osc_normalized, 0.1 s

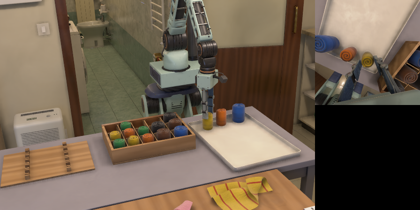R 465 -5 86, 0 0 -100, 71 -71 0, 46. Base. Camera 1948 -633 801, -89 24 -39, 28 96 -5

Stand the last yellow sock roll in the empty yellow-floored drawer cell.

[0.000, 0.000, 0.038, 0.000, 0.000, 0.000, 0.40, 0.000, 0.000, 0.000]
